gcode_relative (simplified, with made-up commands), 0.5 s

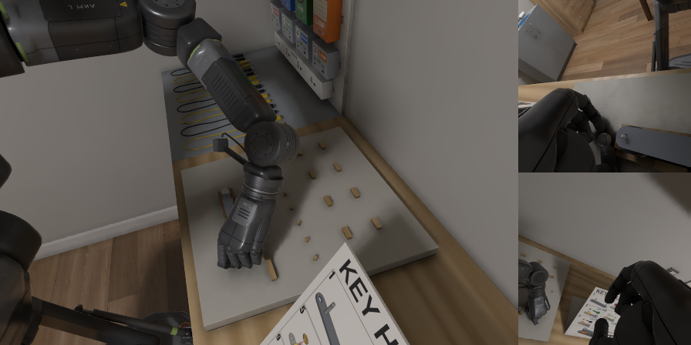R 299 46 563, 0 0 -100, 100 0 0, 11, tips 18 29 106, 17 65 108, 6 44 74, -10 40 66, -21 39 60. L 387 101 21, 0 0 -100, 57 82 0, 10, tips 18 -30 106, 18 -64 108, 7 -44 74, -9 -40 66, -21 -39 59. Base. Camera 472 -204 533, -8 71 -70, 99 -1 -12

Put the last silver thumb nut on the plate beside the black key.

T1 G91 G1 X0.1 Y-0.4 Z0.0 A0.0 B0.0 C0.0 S11.2
T2 G91 G1 X0.0 Y0.0 Z0.0 A0.0 B0.0 C0.0 S2.1
T2 M100 (thumb) 0.1 -4.6 0.0
T2 M100 (index) 0.5 7.1 0.2
